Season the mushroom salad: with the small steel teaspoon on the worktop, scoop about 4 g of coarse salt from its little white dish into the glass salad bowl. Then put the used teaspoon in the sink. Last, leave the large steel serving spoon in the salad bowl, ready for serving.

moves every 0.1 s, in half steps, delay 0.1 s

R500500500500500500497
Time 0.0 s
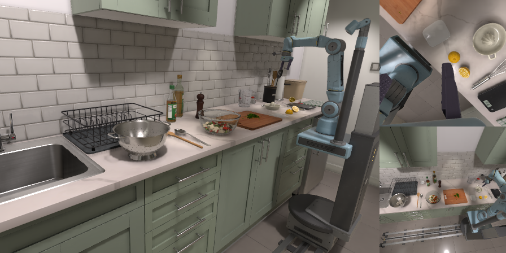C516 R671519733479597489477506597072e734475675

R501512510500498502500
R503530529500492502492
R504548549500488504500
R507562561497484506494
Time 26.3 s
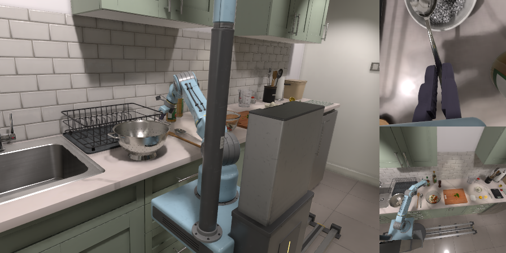C516 R454597622455589510533506594007e491529539

R548454484502504500500
R557450481502504498500
R563446480502504498500
R565442478502504498500
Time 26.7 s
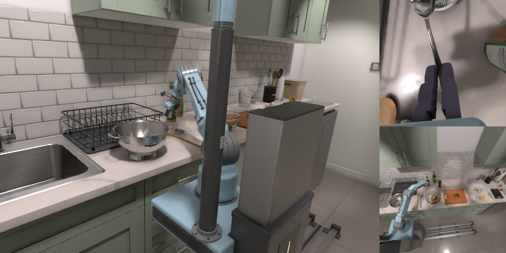C516 R464589619456589513535504594007e495519534

R567446478500504498500
R573452477500506498500
R580464474502506498500
R584476470502504498500
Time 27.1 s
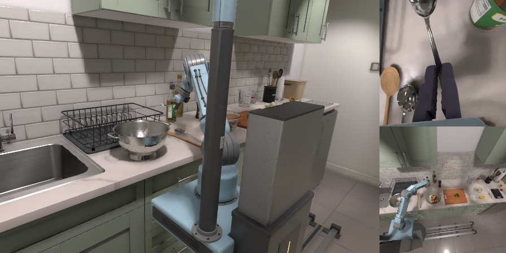C516 R479577614457589515538502592007e502508527

R597486468502506498500
R603494466502506498500
R603496464502506498500
R601498466502506498500
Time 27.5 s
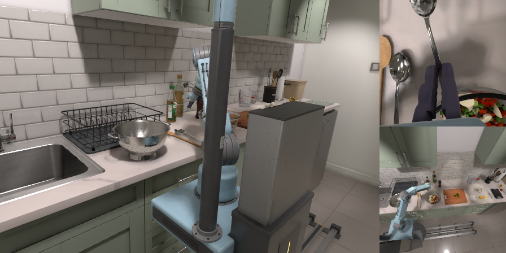C516 R500573607459589519542500591007e511499520

R603498464502506498500
R603498464502506498500
R601498466502506498500
R603498464502506498500
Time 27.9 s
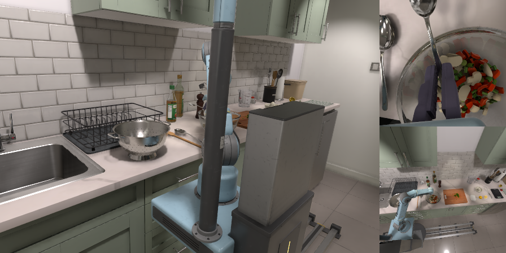C516 R522572599461589523546497589007e521494515

R603498464502504498500
R603496464502504498500
R592498469502506498500
R578498473502506498500
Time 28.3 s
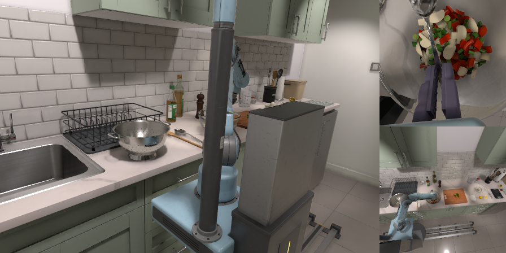C516 R545572591463589526549495587007e530492512

R555498483
R536500488
R517500496
hold
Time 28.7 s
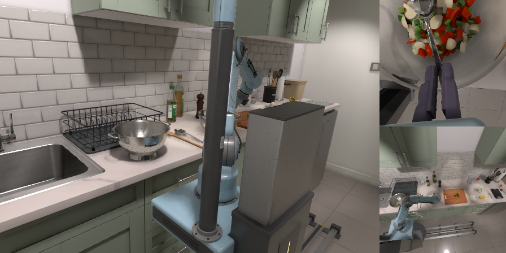C516 R558572587464589528552494585007e535491511

hold
hold
hold
R500496500499502490500
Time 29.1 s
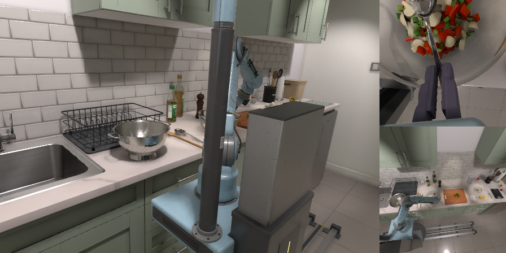C516 R558572587464589528552494585007e535491511

R500490498496502479500
R496486498493502471500
R498486500492502467500
R498484500496502465500
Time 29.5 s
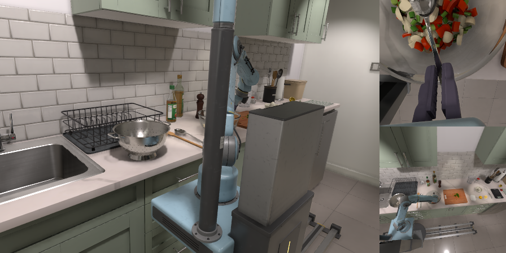C516 R558570586477594526551489585007e530490509

R498484500498502464500
R496486498502500464500
R494490499504500464500e460488479
R494490499507500463500e458492479
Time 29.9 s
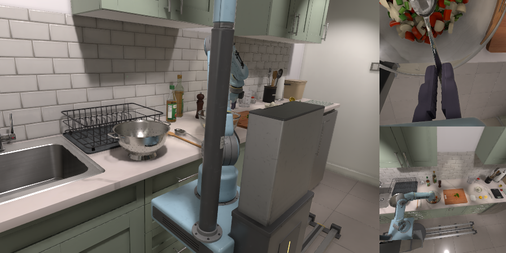C516 R558567586503597525547477585007e521488506

R492490499507500463500
R488490499504502464500
R488492499505502462500
R486494498505500462500
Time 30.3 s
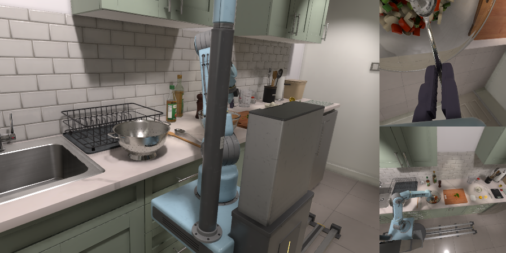C516 R556564586529591529539461583007e510487502

R486494498505500462500
R486494498506500465500
R484494498506500465500
R482490498505502462500
